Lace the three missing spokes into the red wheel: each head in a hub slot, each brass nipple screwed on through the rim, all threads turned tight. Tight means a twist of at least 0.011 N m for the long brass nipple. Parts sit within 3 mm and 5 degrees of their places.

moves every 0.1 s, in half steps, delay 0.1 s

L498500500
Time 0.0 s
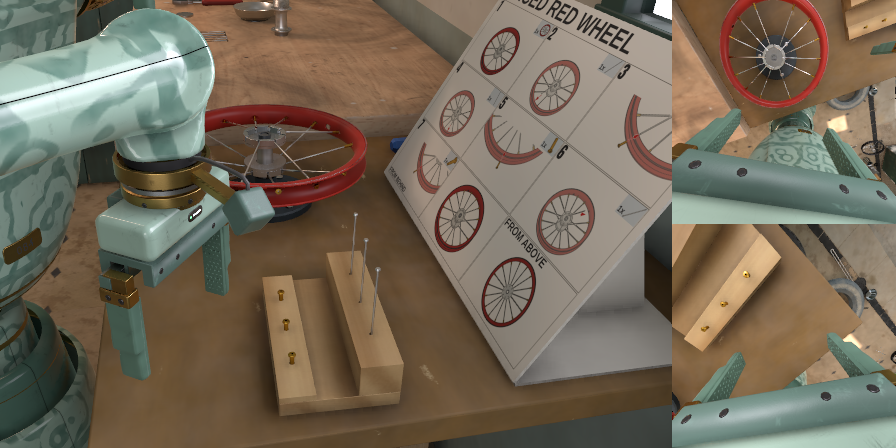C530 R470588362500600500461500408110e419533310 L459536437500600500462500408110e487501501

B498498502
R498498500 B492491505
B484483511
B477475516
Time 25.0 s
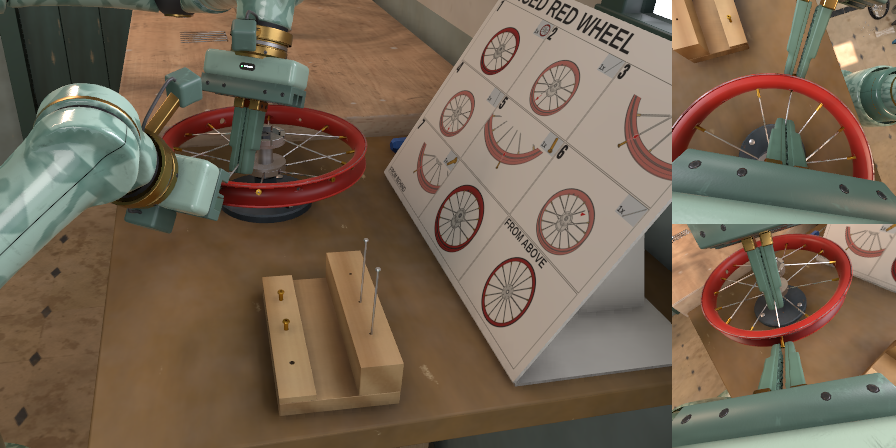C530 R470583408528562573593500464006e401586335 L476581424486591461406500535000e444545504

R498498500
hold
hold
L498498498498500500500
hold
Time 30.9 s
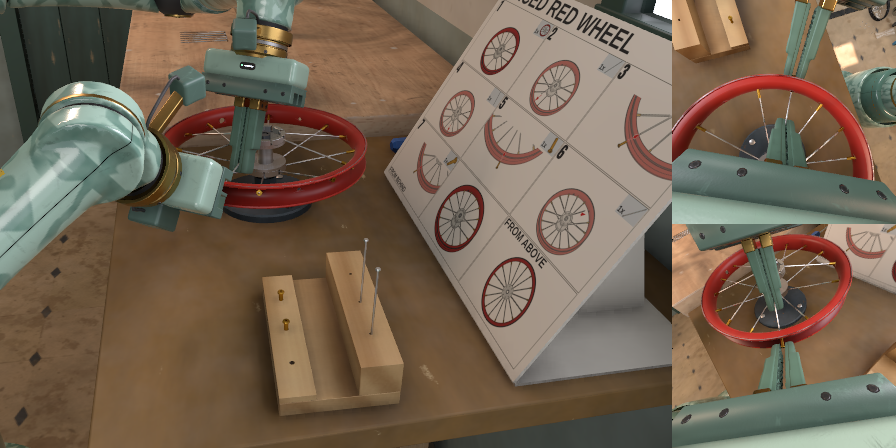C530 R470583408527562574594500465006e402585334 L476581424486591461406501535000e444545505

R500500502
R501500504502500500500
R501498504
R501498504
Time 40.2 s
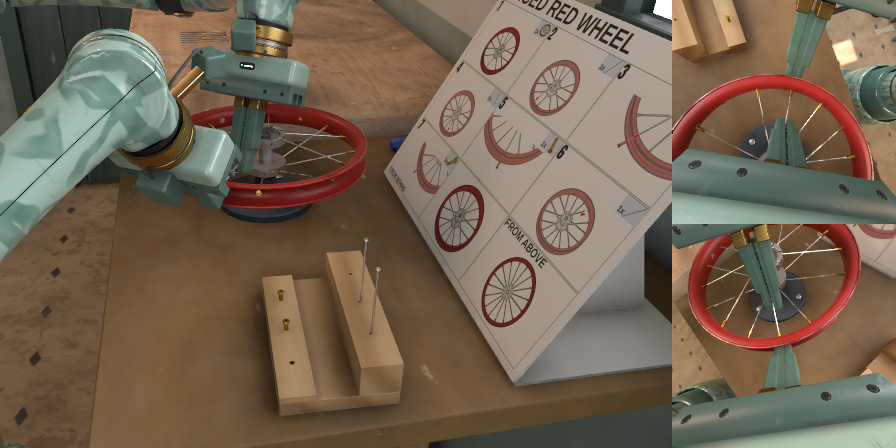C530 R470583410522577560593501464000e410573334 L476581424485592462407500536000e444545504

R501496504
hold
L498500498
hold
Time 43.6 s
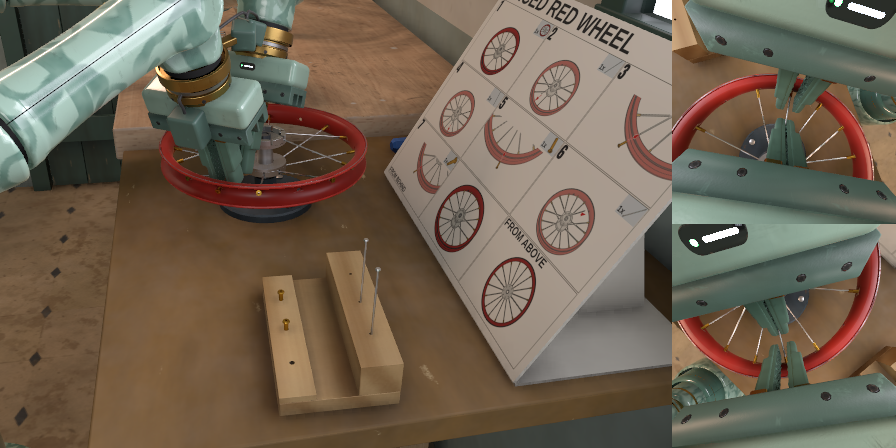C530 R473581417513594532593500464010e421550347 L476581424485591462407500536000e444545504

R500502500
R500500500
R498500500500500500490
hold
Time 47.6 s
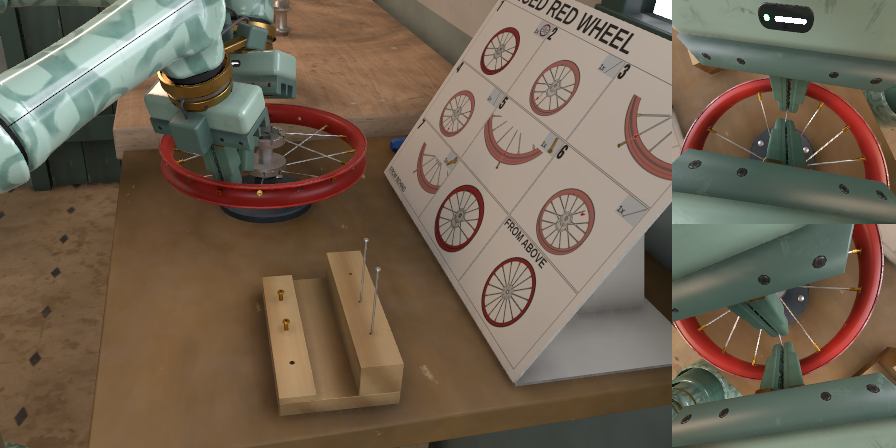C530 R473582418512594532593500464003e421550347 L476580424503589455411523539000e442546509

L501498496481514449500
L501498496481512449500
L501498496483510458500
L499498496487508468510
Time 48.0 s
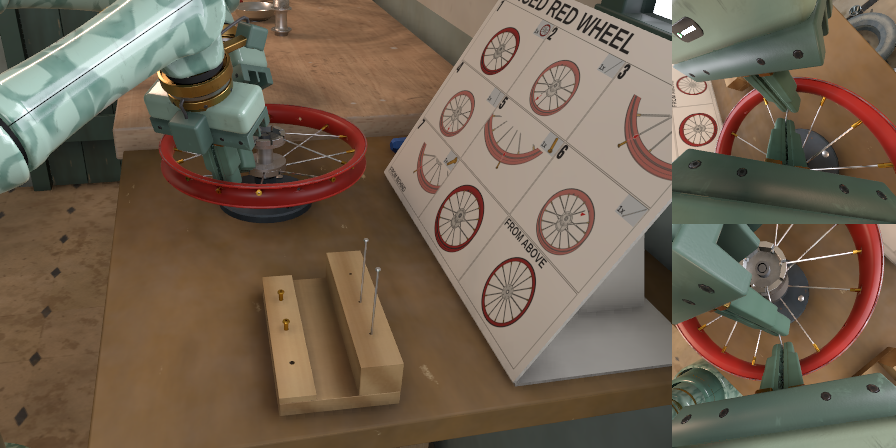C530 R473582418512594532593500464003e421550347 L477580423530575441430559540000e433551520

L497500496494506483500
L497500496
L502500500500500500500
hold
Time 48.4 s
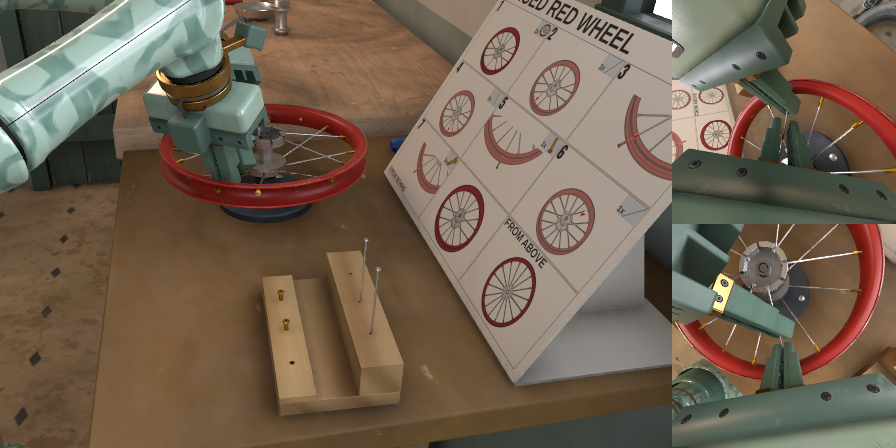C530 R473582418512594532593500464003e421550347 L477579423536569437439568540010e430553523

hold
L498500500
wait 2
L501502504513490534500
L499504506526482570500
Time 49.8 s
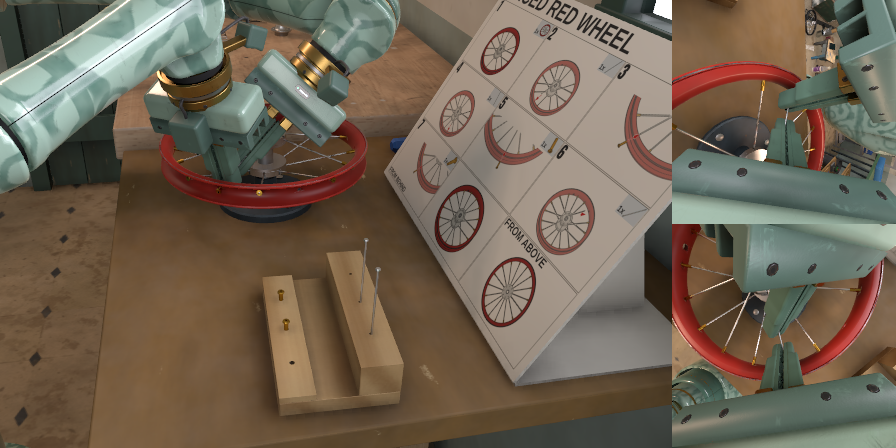C530 R473582418513594532593500464003e421550347 L474580424433571476426434513000e452539482

L500498498496502489500
L502500498490506471500
L502500498483510458500
L503500495480512451500
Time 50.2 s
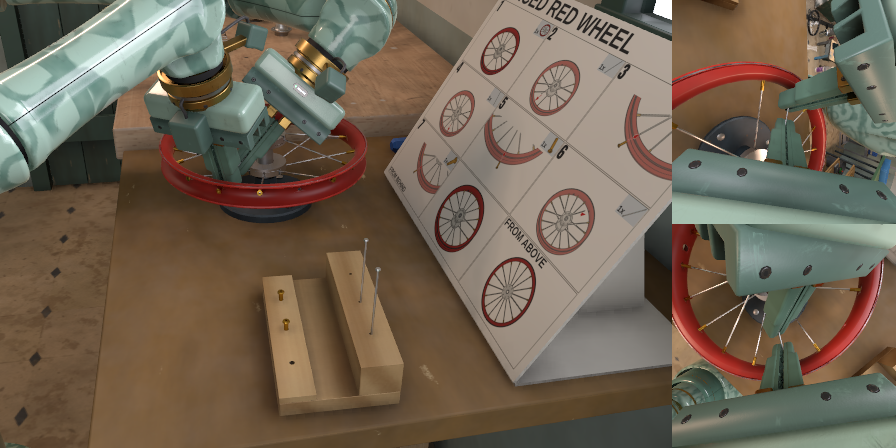C530 R473582418512594532593500464003e421550347 L474580424441577475419443517000e451539483

L503500495480512449500
L503498495480512449500
L503498493480512449500
L503498493479514447500
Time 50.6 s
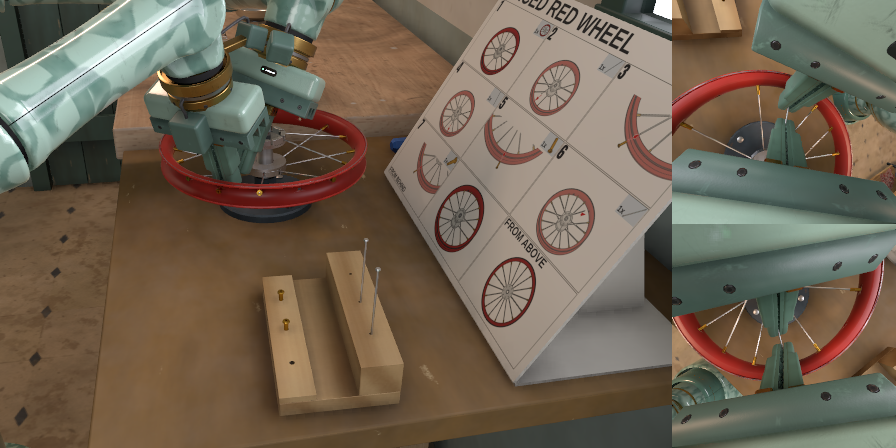C530 R473582418512594532593500464003e421550347 L475580424471590467407481530000e448542497

L503498493479514447500
L503496493478514449500
L501496494478514449500
L501496494477512447500
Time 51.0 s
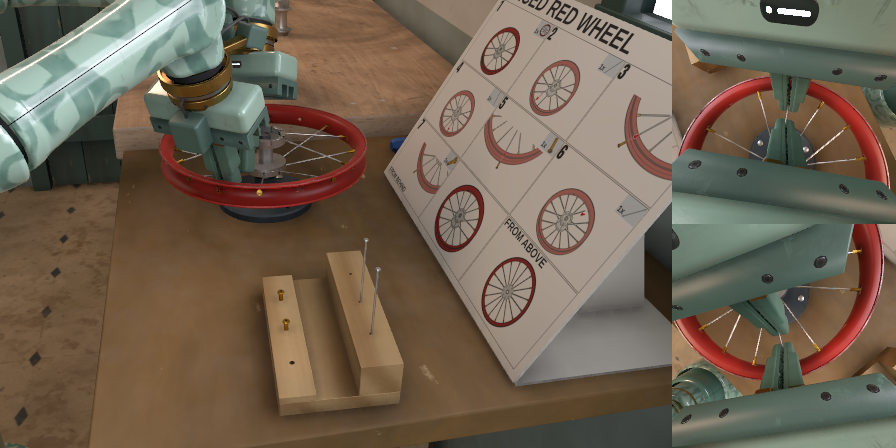C530 R473582418512594532593500464003e421550347 L476580424502589455411522539000e442546509

L501496494477512447500
L499496494480512449500
L499496494481512459500
L497496495485510468500
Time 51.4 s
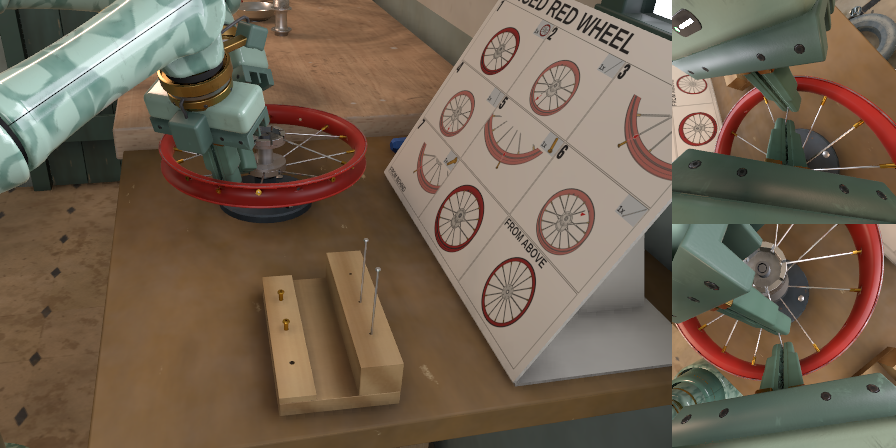C530 R473582418512594532593500464003e421550347 L477580423530575441430559540000e433551520

L497496496492504481500
L498496500
L498496502
hold
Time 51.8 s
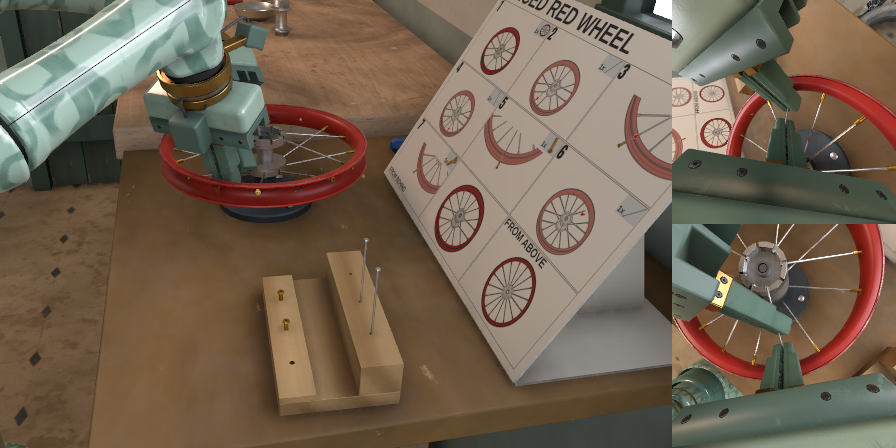C530 R473582418512594532593500464003e421550347 L477580423536568437438568539000e429553524

L498496502
hold
hold
L498498498
L497498496498500500510
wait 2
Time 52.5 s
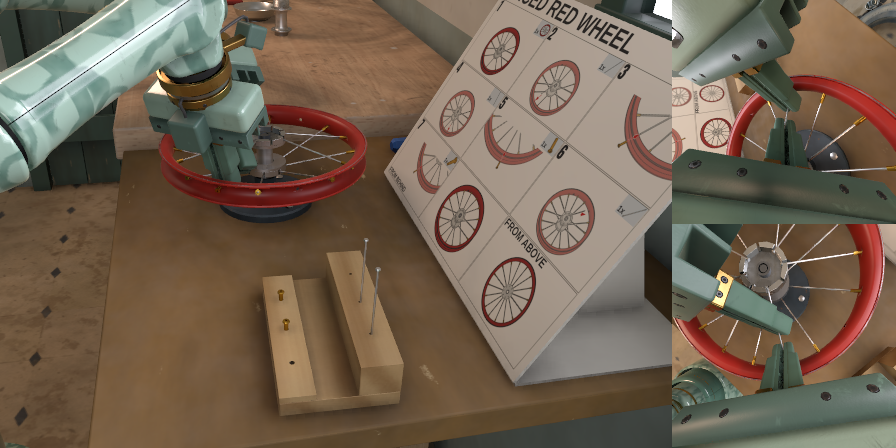C530 R473582418512594532593500464003e421550347 L477579423536568436438568539010e429553524

L498500500500500500500
L498500500503498505500
L498504502515492534500
L496506503528484566500
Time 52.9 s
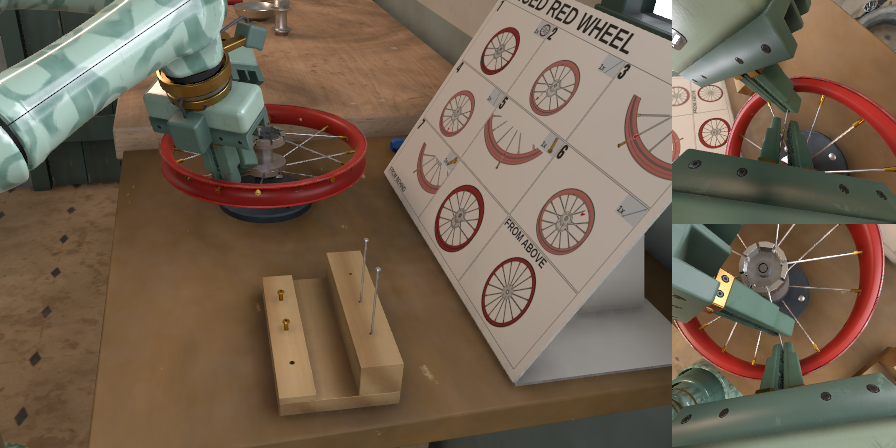C530 R473582418512594532593500464003e421550347 L477580423533571438434565539010e429553523

L495504503536480589500
L491500504541476602500
L486496503544476605500
L486494503542476606500
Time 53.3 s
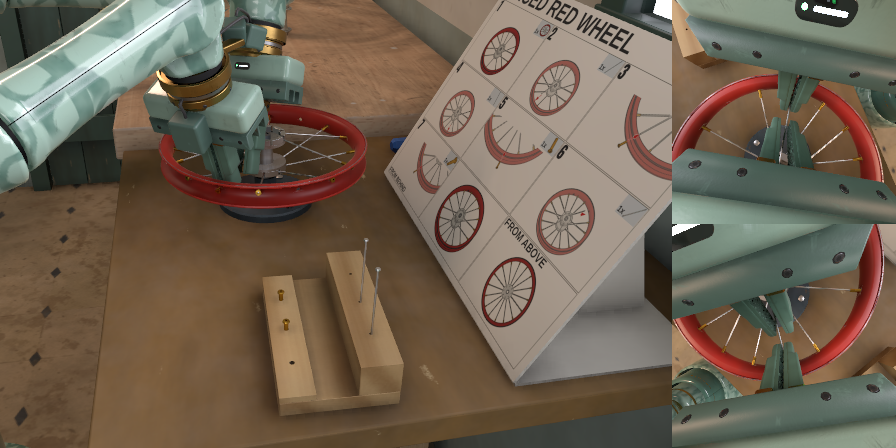C530 R473582418512594532593500464003e421550347 L476581424484591462406498535010e443546507

L490494502538478596500
L492492502532480579490
L496494499519488545500
hold
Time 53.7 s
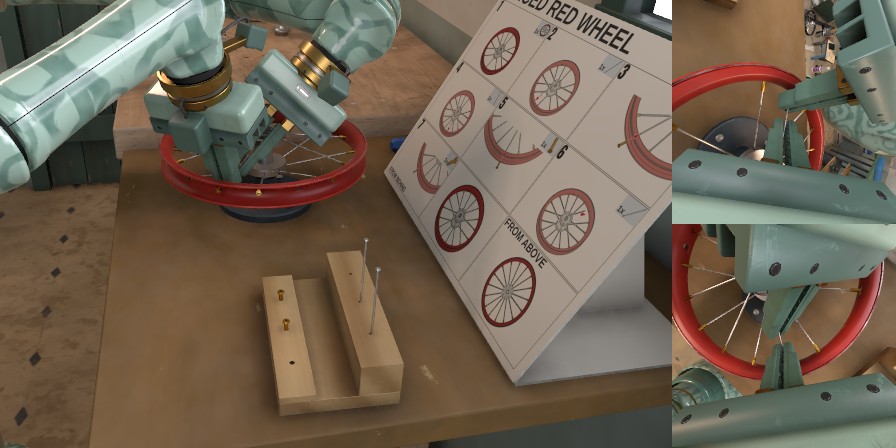C530 R473582418513594532593500464003e421550347 L474579424433571476426434513001e452539482

hold
L500498500499500496500
L500500500495504487500
L500500500489506474500
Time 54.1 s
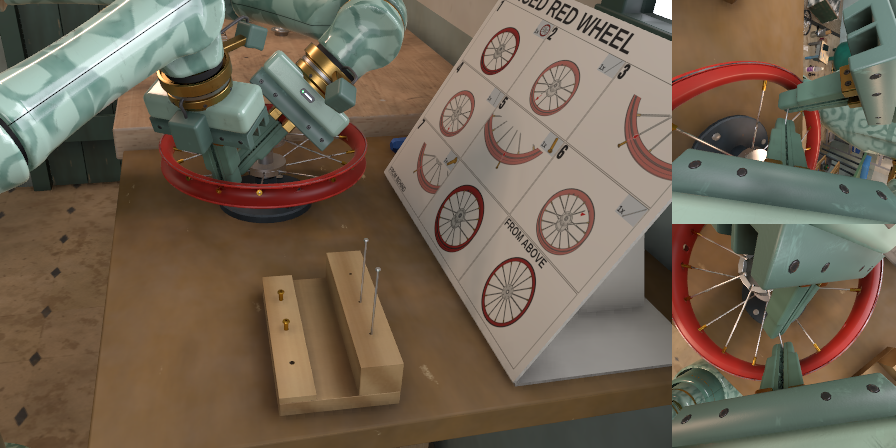C530 R473582418513594532593500464003e421550347 L474579424433570476426434512000e452539479

L502500500484510460500
L504500497482512451500
L504500497480512449500
L504500497480512449500
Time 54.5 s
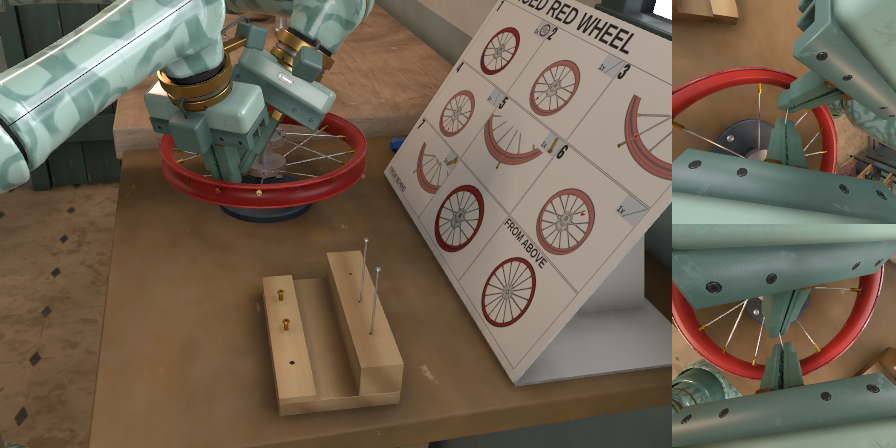C530 R473582418512594532593500464003e421550347 L475580424456585471411462524000e450540490

L504500497480512449500
L504498497480514449500
L504498497480514449500
L504498497480512449500
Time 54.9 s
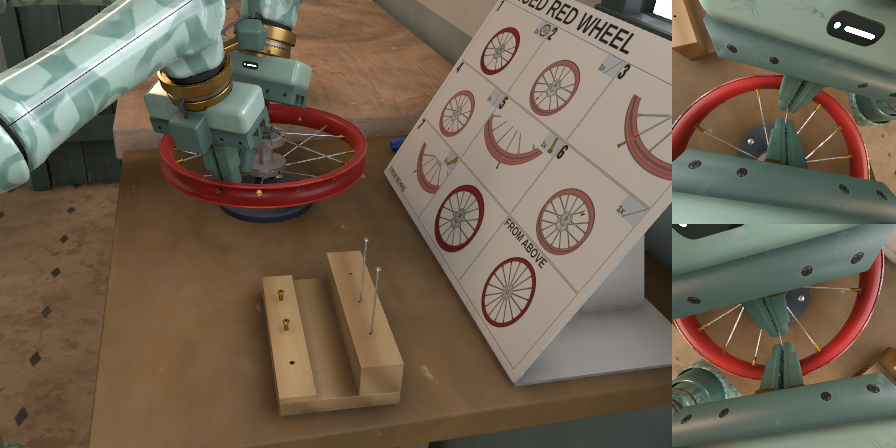C530 R473582418512594532593500464003e421550347 L476580424487591461407502536000e445544503

L504498497480512449500
L504498497480512449500
L501496496478512449500
L501496496480512451500
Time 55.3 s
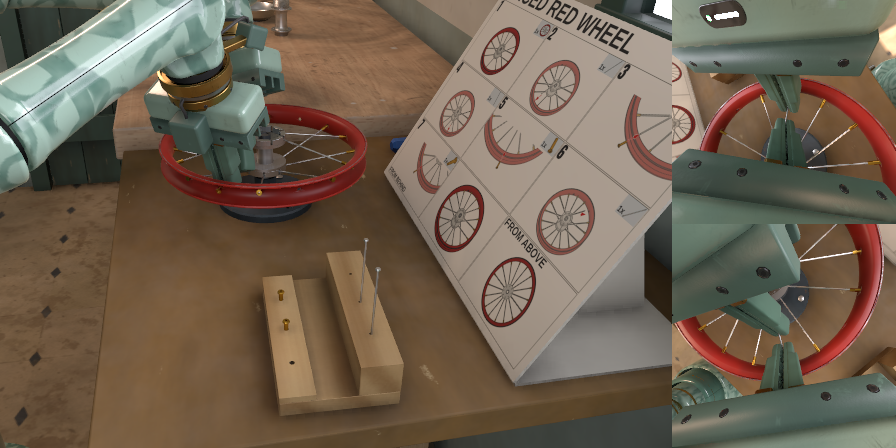C530 R473582418512594532593500464003e421550347 L477580423518583447419543540000e437549515

L501496496483510458500
L499496496487508468510
L500498498493504483500
L500500500497502495500
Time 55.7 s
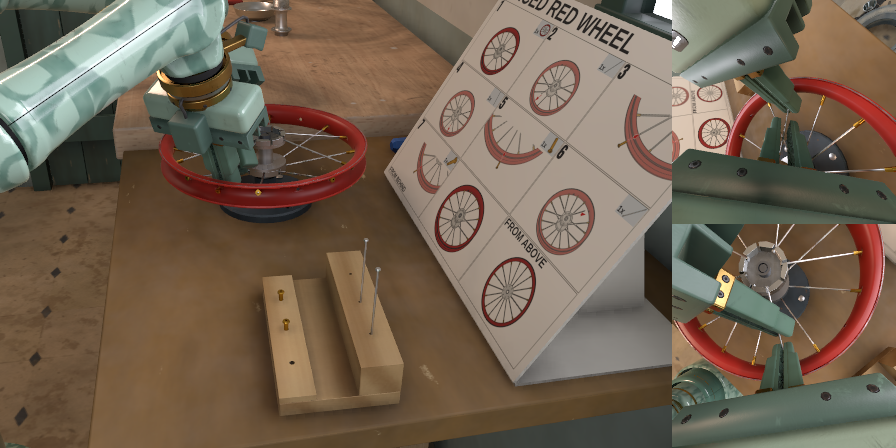C530 R473582418512594532593500464003e421550347 L477579423536569437438568539010e430553523

L500500500
L498502500503498505500
L498504502515490536500
L496504503528484568500
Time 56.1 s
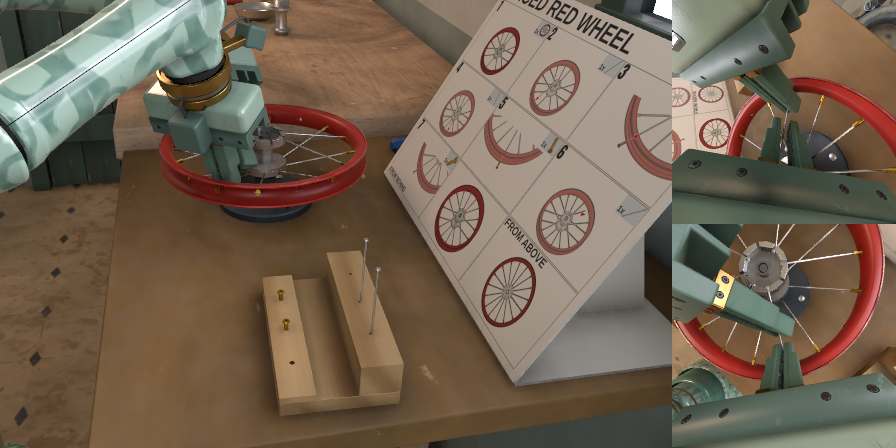C530 R473582418512594532593500464003e421550347 L477580423534571438435565539010e429553523

L495504503537480591500e572454414
L491502504541476602500
L487496505544474605500
L486494503542476606500
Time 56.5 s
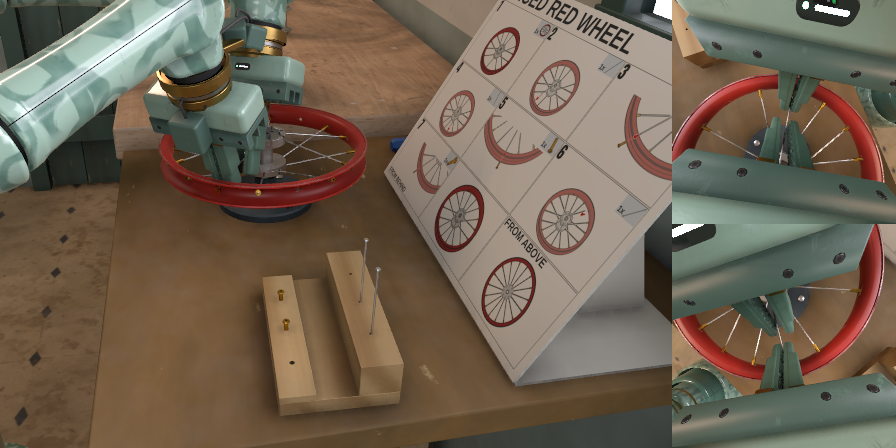C530 R473582418512594532593500464003e421550347 L476581424484591462406498535010e443546507

L488492502537478594500
L492492500532482577490
L496492499519488545500
hold
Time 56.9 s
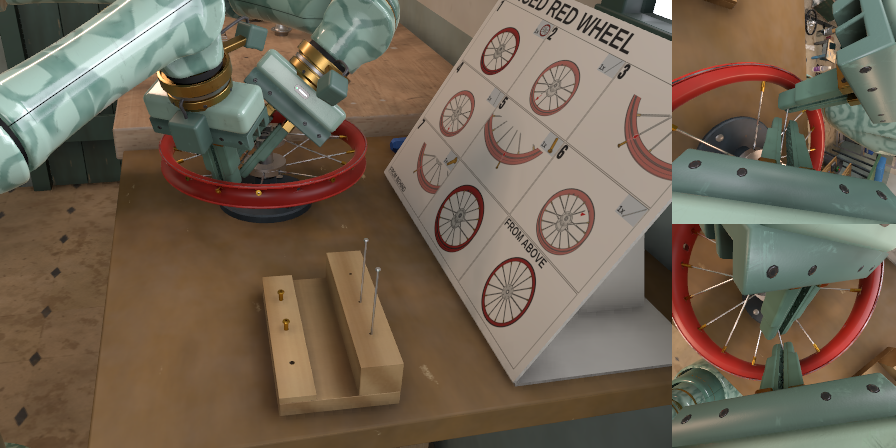C530 R473582418513594532593500464003e421550347 L474580424434571476425435513001e452539482

L498496500500500502500
L500498500498500498500
L500500500493502487500
L502500500491506473500
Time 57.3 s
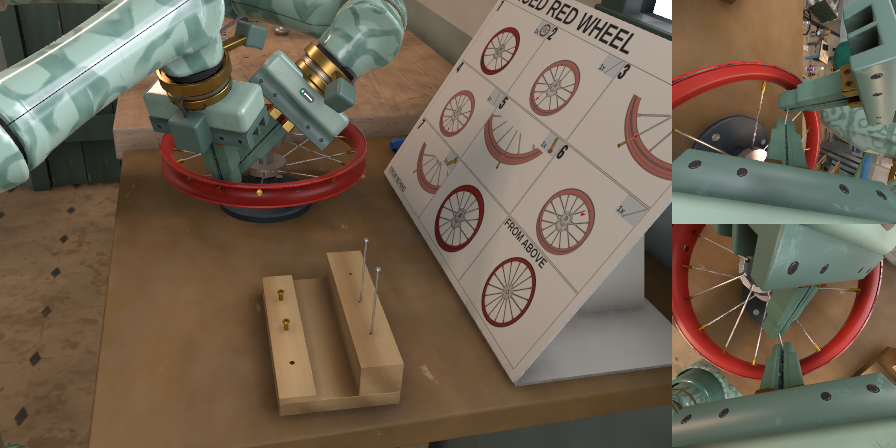C530 R473582418513594532593500464003e421550347 L474579424433570476426434513000e452538479

L502500500486510460500
L504500499480512453500
L504500499480512449500
L504500499480512449500
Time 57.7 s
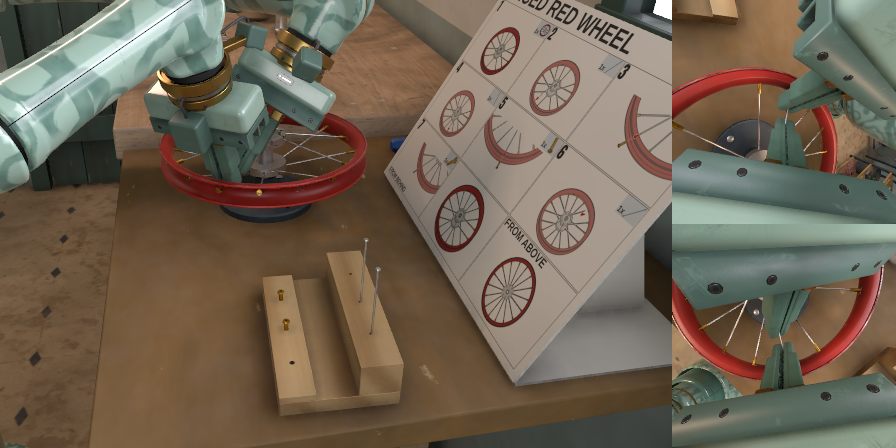C530 R473582418512594533593500464003e421550347 L475580424455585472411461524000e450540490

L504498497480512449500
L504498497480512449500
L504498497478514449500
L504498497478514449500
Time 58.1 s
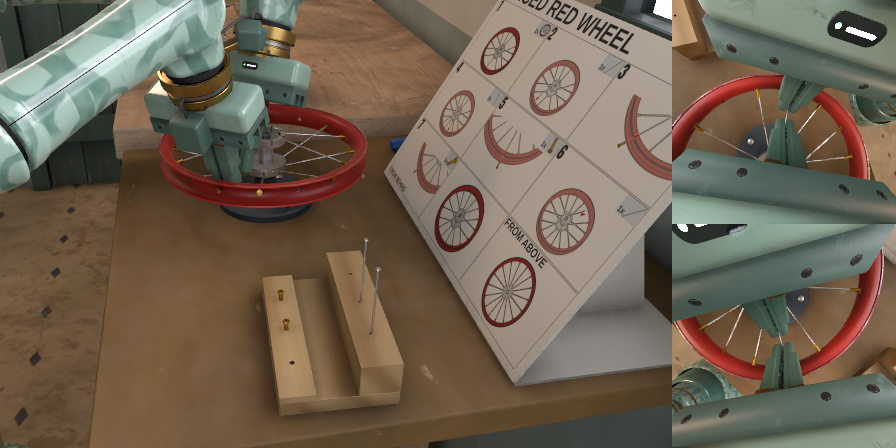C530 R473582418512594532593500464003e421550347 L476580424487591461406502535000e445543503

L504498497480512449500
L504496497480512449500
L502496498480512449500
L502496498480512451500
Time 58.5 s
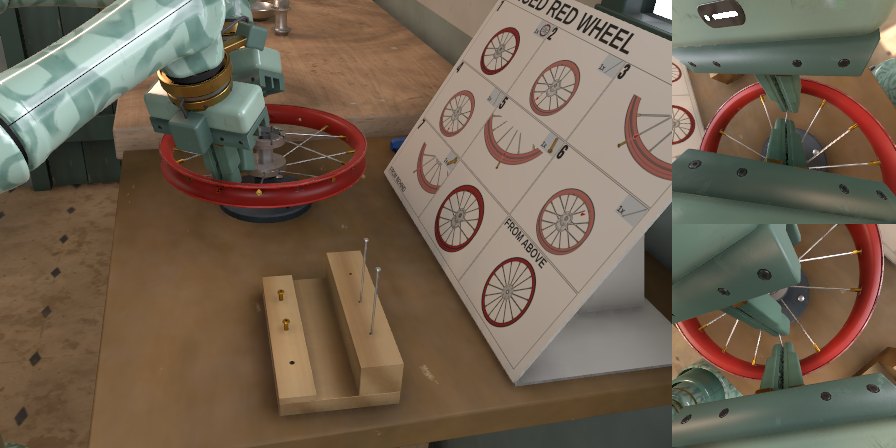C530 R473582418512594532593500464003e421550347 L477580423518583447419543540000e438548515

L502496498481510459500
L500496498485508468510
L500496498493506483500
L498498498499502494500
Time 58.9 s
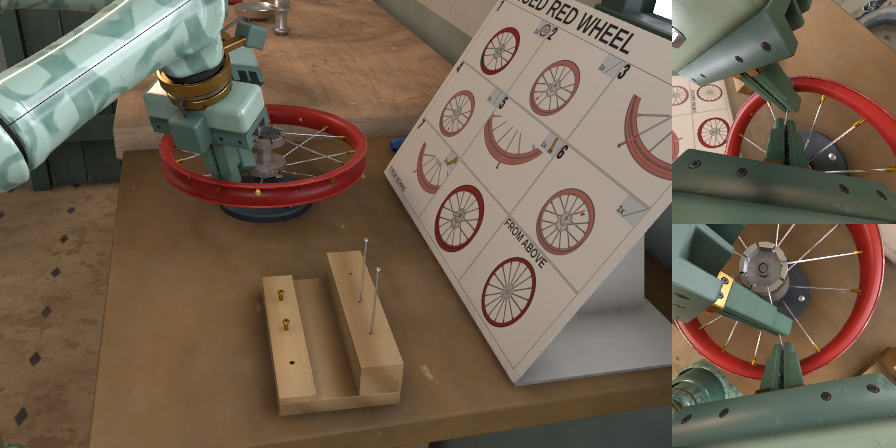C530 R473582418512594532593500464003e421550347 L477579423536568436438568539010e430552523

hold
L500502500501498506500
L500504502513492536500
L497504505528484568500
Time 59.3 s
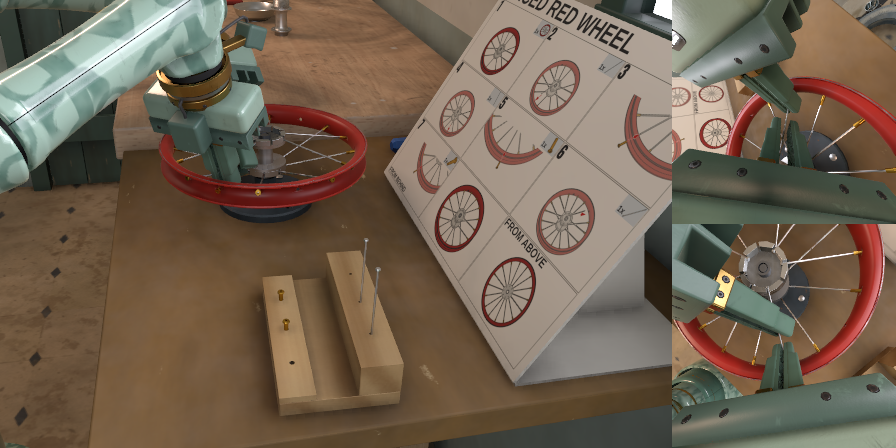C530 R473582418512594532593500464003e421550347 L477580423534571438435565539010e429552524

L493502504539478590500
L489502504543476602500
L486498503542476606500
L486494503542476606500
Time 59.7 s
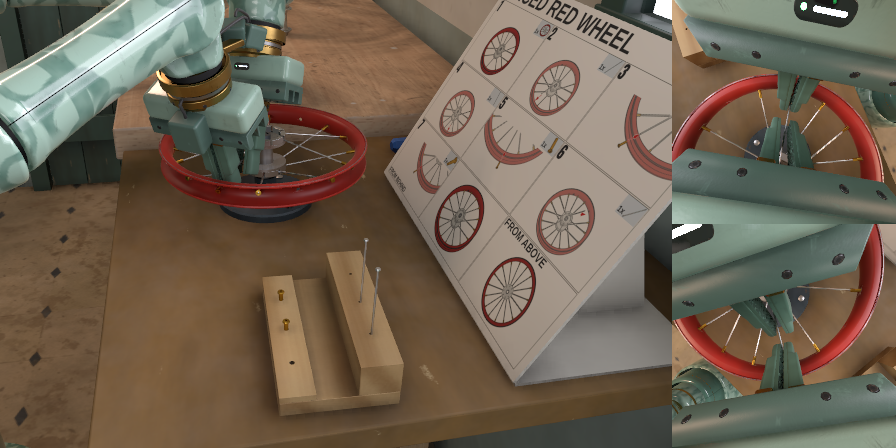C530 R473582418513594532593500464003e421550347 L476581424484591462406498535010e443546507

L488492502538478596500
L492490500532480579500
L496492499519488545500
hold
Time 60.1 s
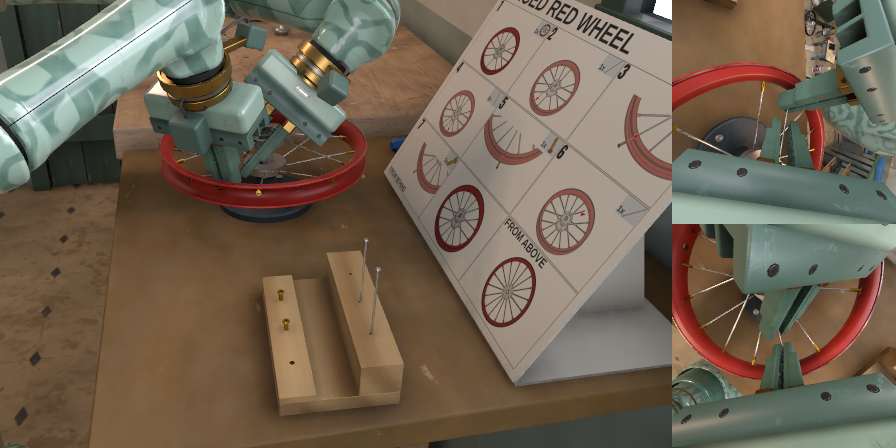C530 R473582418512594532593500464003e421550347 L474579424434571476426434513010e452539482

hold
hold
L500500500500500500490
hold
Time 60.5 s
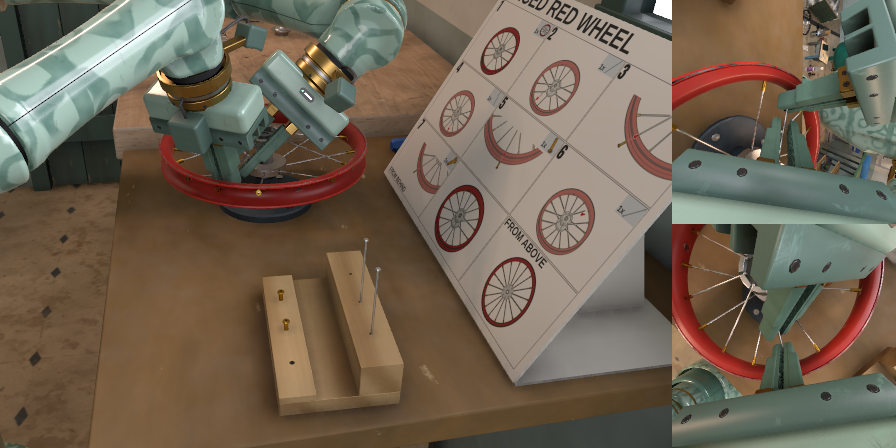C530 R473582418512594532593500464003e421550347 L474579424432569476427433512005e452538479

L498500500500500498500
L500500500495504487500
L500500500491506473500
L502502500484508460500
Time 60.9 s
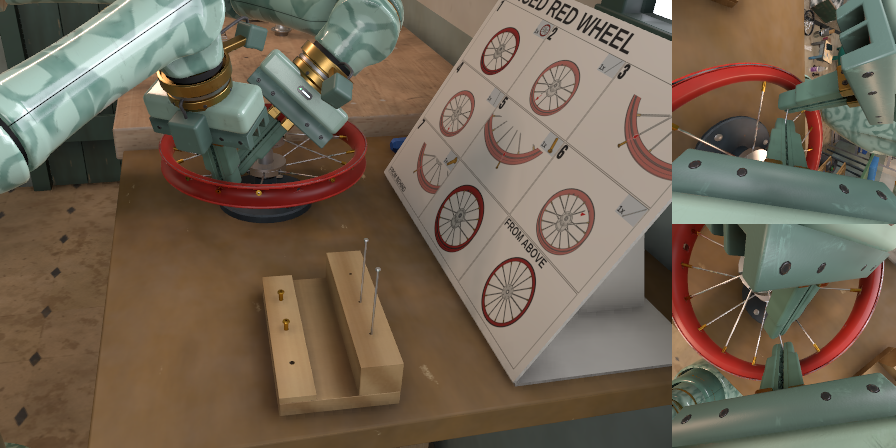C530 R473582418512594532593500464003e421550347 L474579424436573476423438515000e452539481

L502502500480512453500
L502500500481514449500
L504500499481512449500
L504500499480512449500
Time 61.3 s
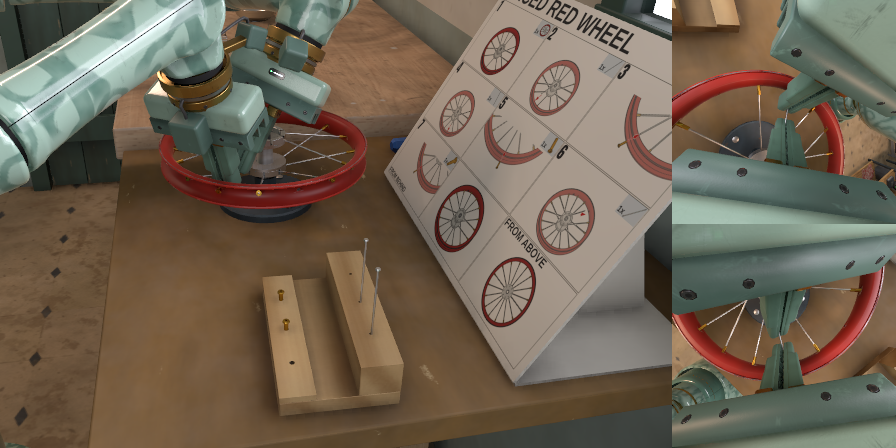C530 R473582418512594533593500464003e421550347 L475580424463588469408471528000e449541494

L504500499480514449500
L504500497480514449500
L504498497480512449500
L504498497480512449500
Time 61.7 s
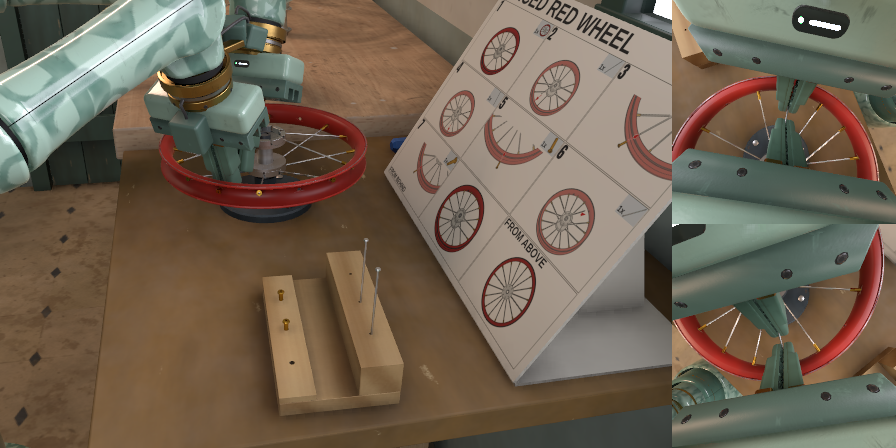C530 R473582418512594532593500464003e421550347 L476580424495590457408513537000e443544507

L504498497480512449500
L504498497480512449500
L504498497480512451500
L502498498483510458500
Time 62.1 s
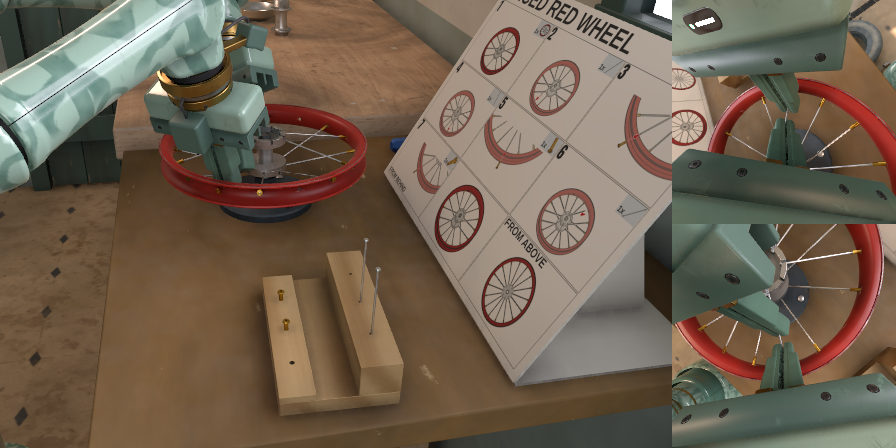C530 R473582418512594532593500464003e421550347 L477580423524579444424552540000e435549518

L502498498487508468510
L500498498492504481500
hold
hold
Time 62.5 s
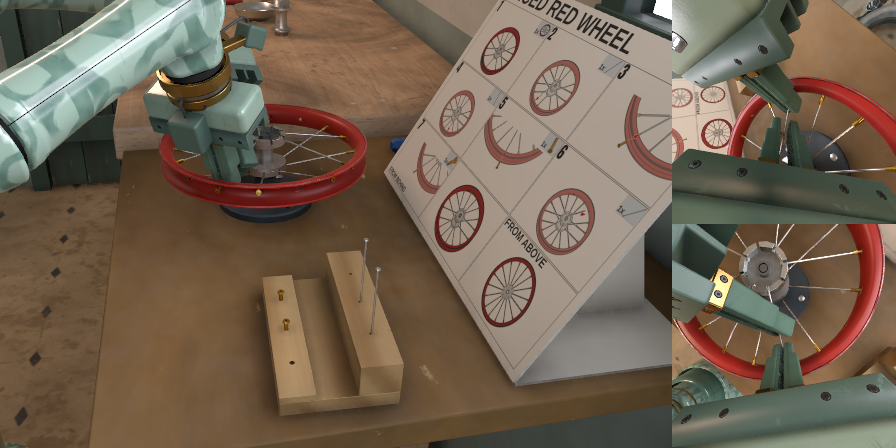C530 R473582418512594532593500464003e421550347 L477579423536568436439569538010e429553524

L500500500504498507500
L500504502515492534500
L496506503528484566500
L493504504537478591500
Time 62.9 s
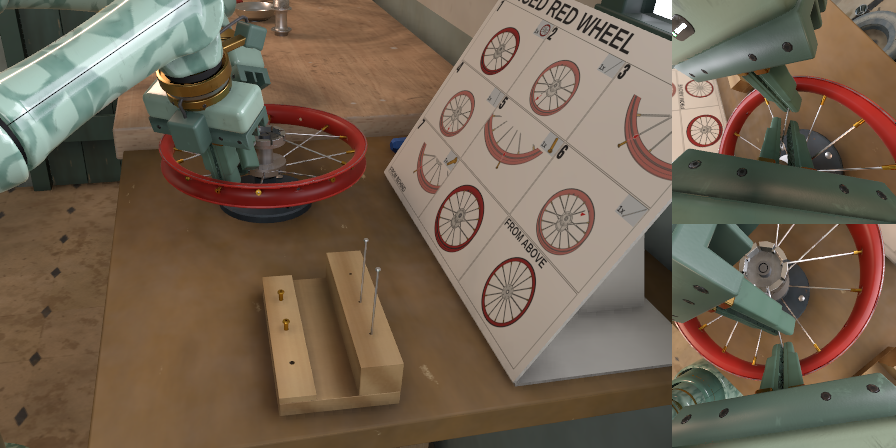C530 R473582418513594532593500464003e421550347 L477580423526578443426555540010e432552521

L489500504541476604500
L486496503542476608500
L486494503542476606500
L488494502537478594500
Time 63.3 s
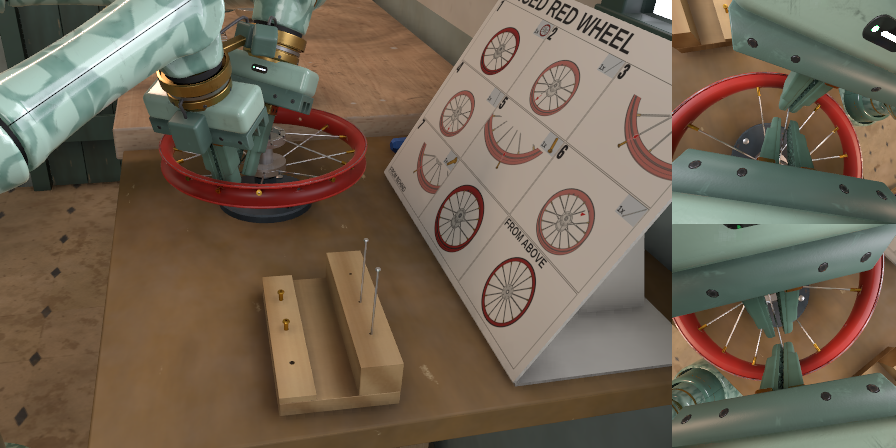C530 R473582418512594532593500464003e421550347 L475580424467588467407476530010e446544501

L492492502532482577490
L496492501519488545500
hold
hold
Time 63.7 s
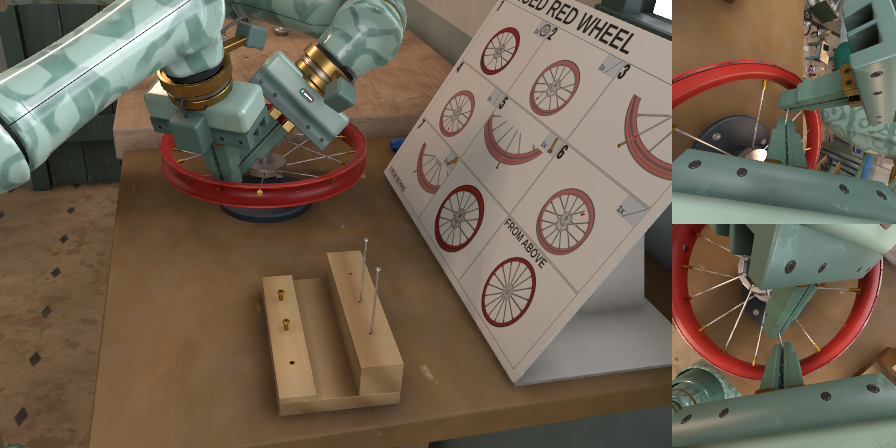C530 R473582418513594532593500464003e421550347 L474579424432569476427433512000e452539480

L500498498
L502500498495504487500
L502500498489506474500
L502500498484510460500
